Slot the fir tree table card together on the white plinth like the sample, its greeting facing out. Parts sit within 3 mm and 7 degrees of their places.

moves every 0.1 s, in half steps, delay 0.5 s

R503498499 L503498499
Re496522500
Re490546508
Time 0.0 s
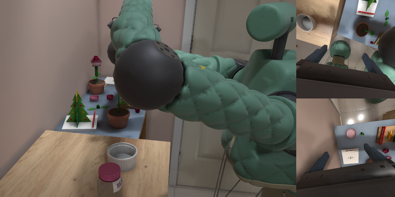C523 R498597639501600500501500400110e482564518 L495571483500600500498500600110e507536360

Re490546508
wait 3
B498501502
B492506510
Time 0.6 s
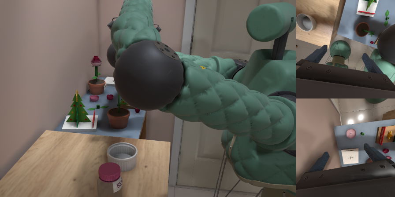C523 R498597640501600500501500400110e481568519 L495571483500600500498500600110e507536360

B481515522
B469523534
B459529545
B451533555
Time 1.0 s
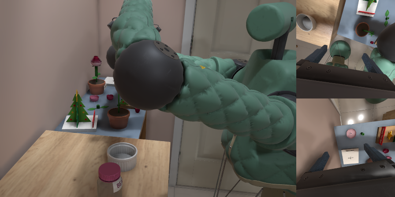C523 R498597640501600500501500400110e481570519 L495571483500600500498500600110e507536360

B447536559
B448536557
B451535554
B456532550
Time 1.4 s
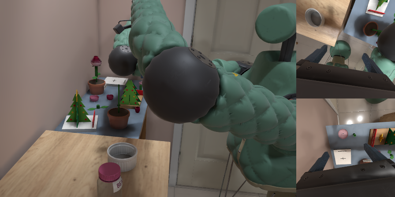C523 R496597624501600500508500400110e486569505 L504571467500600500491500600110e522536348

B465526540
B476518529
B487510515
hold
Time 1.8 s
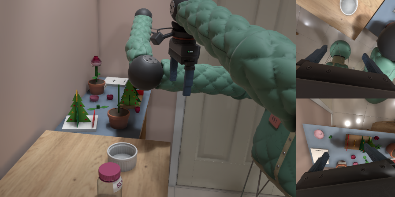C523 R498596586500600500524500403110e505570470 L531571433500600500475500597110e565536320

hold
hold
hold
hold
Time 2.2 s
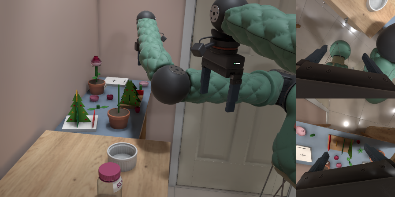C523 R501596562500600501534501406110e523570444 L551571413500600500465500594110e600536303

hold
hold
hold
hold
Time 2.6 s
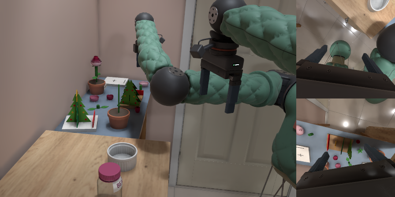C523 R500598562501600500535500406110e525570443 L550571413500600500465500594110e603536302

hold
R498504511500502500460 L526498488
R492516523500504500460 L553498477
R484542540500514500460 L571496467
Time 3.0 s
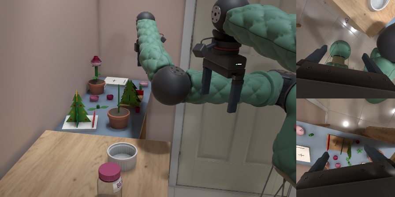C523 R501597562501600500535500406110e525570443 L550571413500600500465500594110e603536302

R478562550499524502460 L574496466e547510459
R474578559499536502460 L570498468e548510462
R475580565502546501460 L561498475e540512466
R474580567502546501477 L537498486
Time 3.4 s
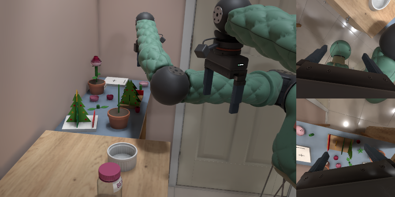C523 R500598563501600500534500406108e524570443 L553571412500600500465500594110e604536301

R473576566499540502500
R478564553499526502500 L503498499
R485552538502514501500
R495524516502504501500
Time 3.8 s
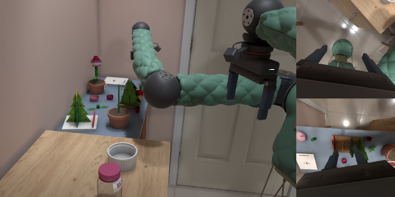C523 R495611574500600500515500401036e519577452 L568571405500600500465500594110e614537292

R500506504
hold
hold
L502498501
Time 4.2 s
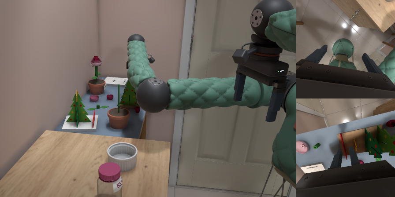C523 R490627586500600499490499401023e513587464 L570571404500600500465500594110e618537290

hold
R503494499
R504492498 L504496500
hold
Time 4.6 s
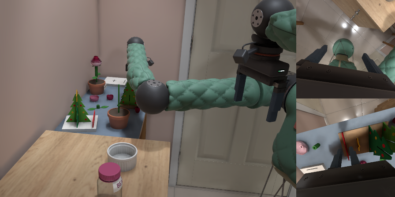C523 R489629587500600500489500401023e512589466 L571571404500600500465500594110e618537290

hold
hold
R502516501
R499534502
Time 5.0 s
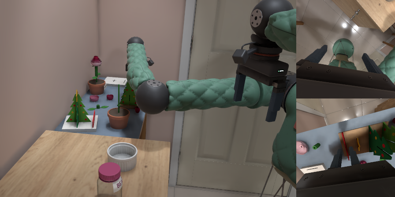C523 R490629587500600500489500401023e512589466 L570571404500600500465500594110e618537290

R499540502
R500530500500500500476 L503496499
R503516499
R503506499
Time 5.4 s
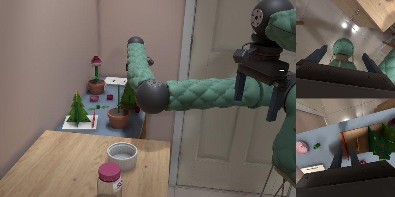C523 R490629587500600500489500401023e513589465 L571571404500600500465500594110e618537290

hold
hold
hold
hold
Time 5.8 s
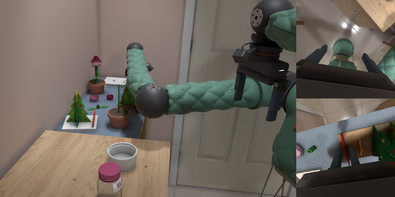C523 R489637587500600500489500401023e513593465 L571571404500600500465500594110e618537290

hold
R502474501500496500500
R501450503500488500500
R498436515499466502500
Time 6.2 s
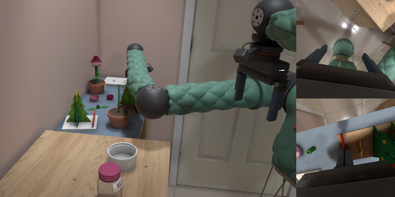C523 R489637587500600500489500401002e513594465 L571571404500600500465500594110e618537290

R495440527500444500500
R493456538500430500500
R489474540500426500500
R489488536499426502500
R492492531502428501500
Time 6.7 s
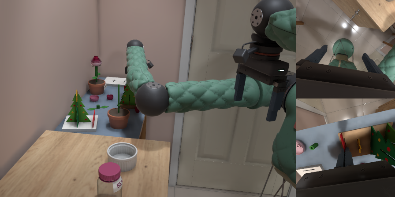C523 R489631588500600500495500400002e512591466 L571571404500600500465500594110e618537290

R495494527502426501500
R494494525502426501500
R495496523502424501500
R496498521502426501500
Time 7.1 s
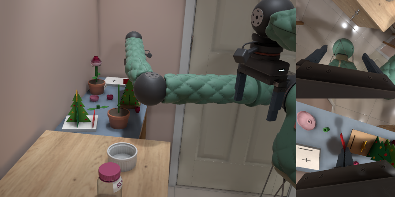C523 R487624595500600499544499410002e510585473 L571571404500600500465500594110e618537290

R496498521500424500500
R497498519500426500500
R495498518500426500500
R497498517501426503500
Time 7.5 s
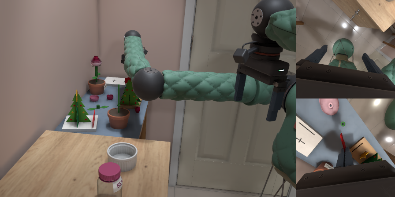C523 R485624601500600500583500444002e509583479 L571571404500600500465500594110e618537290

R497498517501426503500
R497498517500426500500
R497498517500426500500
R497500517500426500500
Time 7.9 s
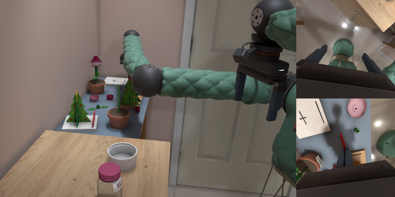C523 R484624606501600500600499495002e508581483 L571571404500600500465500594110e618537290

R497500517502426501500
R497498517502426501500
R497498517502426501500
R495500518500426500500
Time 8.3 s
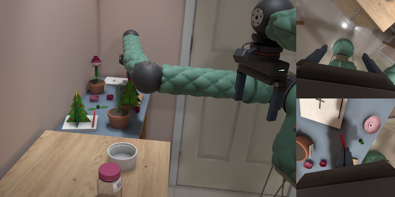C523 R482625609501600500588500547002e508579487 L571571404500600500465500594110e618537290

R497502517500426500500
R495500518500424500500 L503498499
R495500518500426500500
R497500519500426500500
